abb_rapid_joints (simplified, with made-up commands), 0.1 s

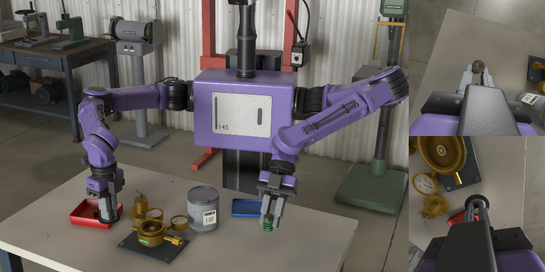R joints 100 47 81 81 -48 -109 -2, 582 -279 896, 0 0 -100, 94 -34 0, 12. L joints 132 44 47 119 54 55 -121, 566 157 924, 64 -11 -76, -16 -99 0, 23. Torso joints 655. Base. Camera 1606 274 1607, -89 -24 -39, -26 97 -2
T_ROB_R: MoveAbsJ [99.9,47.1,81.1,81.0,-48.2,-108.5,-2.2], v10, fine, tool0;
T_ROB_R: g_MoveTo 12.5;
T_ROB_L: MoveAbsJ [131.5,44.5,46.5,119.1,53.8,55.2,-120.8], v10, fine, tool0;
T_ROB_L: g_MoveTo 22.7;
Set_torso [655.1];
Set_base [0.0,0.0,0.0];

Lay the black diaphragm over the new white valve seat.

T_ROB_R: MoveAbsJ [104.5,39.7,80.2,80.0,-42.6,-111.5,5.4], v300, fine, tool0;
T_ROB_R: g_MoveTo 0.1;
T_ROB_L: MoveAbsJ [131.6,44.6,46.5,119.2,53.8,55.1,-120.8], v10, fine, tool0;
T_ROB_L: g_MoveTo 0.0;
Set_base [-0.1,0.0,0.0];
